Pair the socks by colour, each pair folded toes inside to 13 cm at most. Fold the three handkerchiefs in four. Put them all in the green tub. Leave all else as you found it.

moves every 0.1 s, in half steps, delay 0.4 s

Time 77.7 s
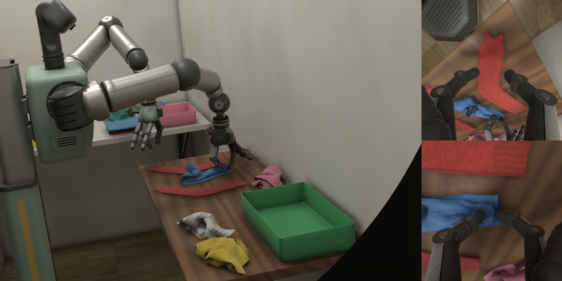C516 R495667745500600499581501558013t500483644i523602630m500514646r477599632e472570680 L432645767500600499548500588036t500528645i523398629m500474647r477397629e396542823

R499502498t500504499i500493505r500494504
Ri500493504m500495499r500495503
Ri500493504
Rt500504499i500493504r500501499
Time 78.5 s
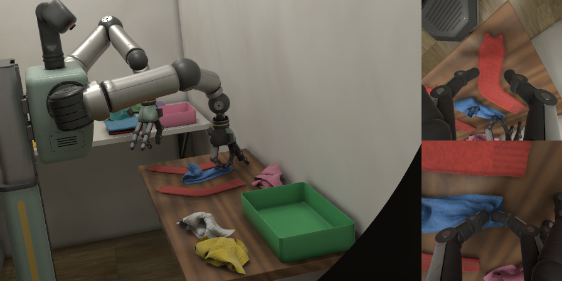C516 R495667745500600499581500558000t500488643i523586640m500505644r477585643e472570679 L432645767500600499548500588036t500528645i523398629m500474647r477397629e396542823

hold
R499502498t500506498
hold
hold
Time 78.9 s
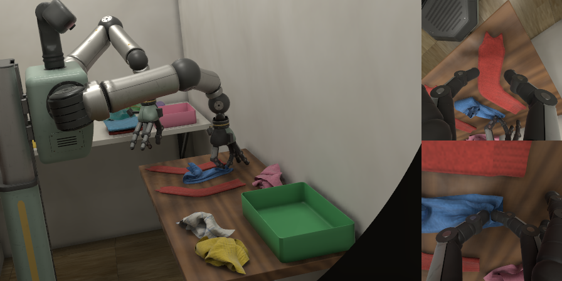C516 R495667745500600499581501558000t500488643i523577645m500505644r477584643e472570679 L432645767500600499548500588036t500528645i523398629m500474647r477397629e396542823

R499504498m500493497
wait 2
R499500498502502499500
R497496497503502497500
R495490495503500497500
R493486494503500495500
R493482494503500495500 L499498498
R493480494503500495500
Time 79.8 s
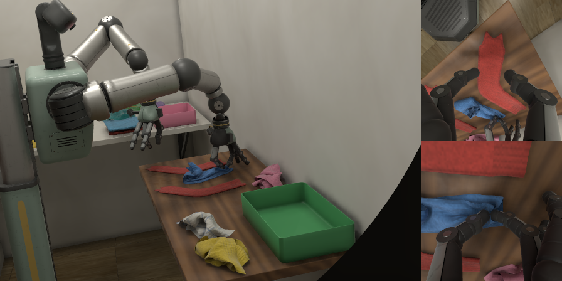C516 R495667745501600500582499558000t500488643i523577645m500505644r477584643e472570678 L432645767500600499548500588036t500528645i523398629m500474647r477397629e396542823

R493482494503500497500
R495484495503500497500
R495488495503500497500
R495490497
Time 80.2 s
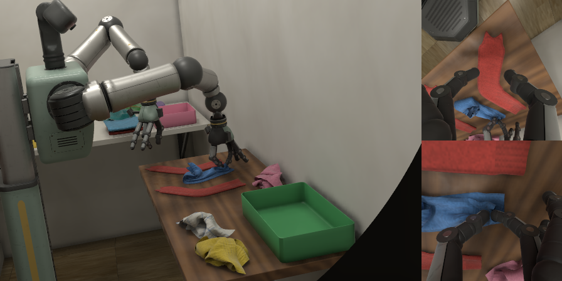C516 R495664744504600502582495558000t500488643i523577645m500505644r477584643e474567674 L432645767500600499548500588036t500528645i523398629m500474647r477397629e396542823

R497492497501500498500
hold
hold
hold
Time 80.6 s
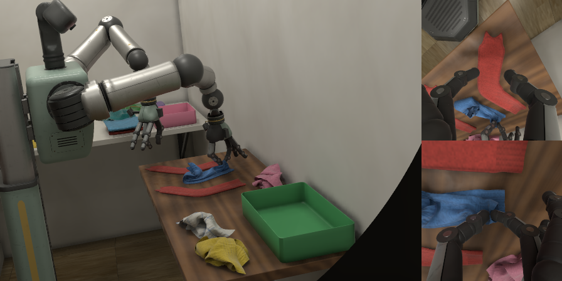C516 R494661743507600504581492558000t500489643i523577645m500505644r477584643e474566672 L432645767500600499548500588036t500528645i523398629m500474647r477397629e396542823

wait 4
R495494495502500499500
R492488492503502495500
R490482491504504493500
R488480491504504493500
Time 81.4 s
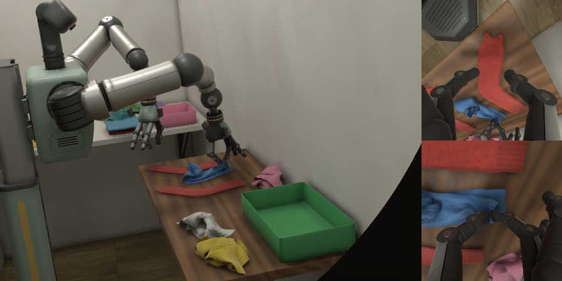C516 R494660743507600504581492558000t500489643i523577645m500505644r477584643e474566672 L432645767500600499548500588036t500528645i523398629m500474647r477397629e396542823

R484480490504504493500
R483480487504506493500
R479482486504506491500
R477482484504506491500
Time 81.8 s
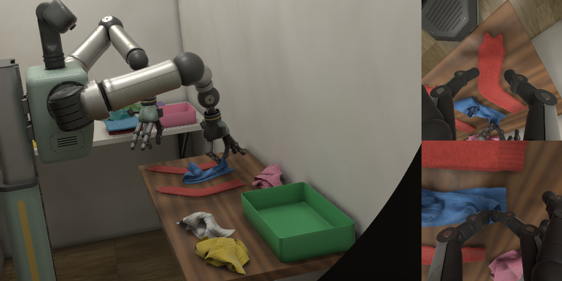C516 R492658742511599506582487556000t500489643i523577645m500505644r477584643e475564668 L432645767500600499548500588036t500528645i523398629m500474647r477397629e396542823

R475486485506506491500e501484482
R475490485507506489500e500486484
R470494482505506487500e504502486
R465498483505508487500e519568482
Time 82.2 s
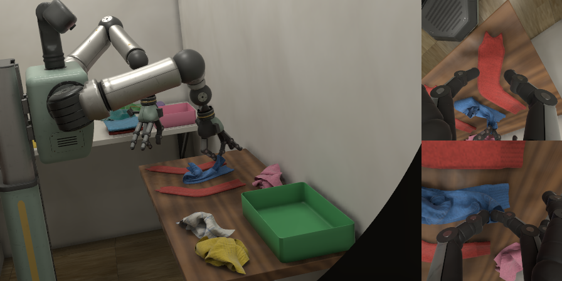C516 R488654740518598509583480552000t500489643i523577645m500505644r477584643e476561663 L432645767500600499548500588036t500528645i523398629m500474647r477397629e396542823

R477500486504506491500e520592487
Re510560492
R499500496
hold
